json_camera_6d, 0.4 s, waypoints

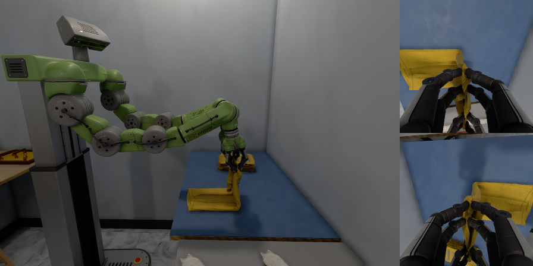R 170 149 891, 23 92 30, -97 23 3, 0, tips 19 0 145, 18 15 146, -18 7 147, -18 -8 147. L 165 120 1015, 23 96 17, 97 -23 -4, 2, tips 18 4 146, 18 -14 146, -18 -8 147, -18 8 147. Base. Camera 563, -1 -97 -24
{"right": {"position": [0.170, 0.149, 0.891], "rotation": [0.040, 0.303, -0.952, -0.972, 0.232, 0.033], "gripper": 0.000, "thumb": [0.019, 0.000, 0.145], "index": [0.018, 0.015, 0.146], "middle": [-0.018, 0.007, 0.147], "ring": [-0.018, -0.008, 0.147]}, "left": {"position": [0.165, 0.120, 1.015], "rotation": [-0.002, -0.175, 0.984, 0.973, -0.229, -0.038], "gripper": 0.002, "thumb": [0.018, 0.004, 0.146], "index": [0.018, -0.014, 0.146], "middle": [-0.018, -0.008, 0.147], "ring": [-0.018, 0.008, 0.147]}, "base": [0.000, 0.000, 0.000]}

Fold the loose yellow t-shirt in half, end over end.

{"right": {"position": [0.179, 0.149, 0.891], "rotation": [0.040, 0.303, -0.952, -0.972, 0.234, 0.034], "gripper": 0.000, "thumb": [0.019, 0.039, 0.109], "index": [0.018, -0.042, 0.092], "middle": [-0.018, -0.048, 0.086], "ring": [-0.018, 0.048, 0.086]}, "left": {"position": [0.175, 0.120, 1.015], "rotation": [-0.003, -0.175, 0.985, 0.972, -0.234, -0.039], "gripper": 0.000, "thumb": [0.018, -0.038, 0.109], "index": [0.018, 0.043, 0.091], "middle": [-0.018, 0.048, 0.086], "ring": [-0.018, -0.048, 0.087]}, "base": [-0.009, -0.001, 0.000]}
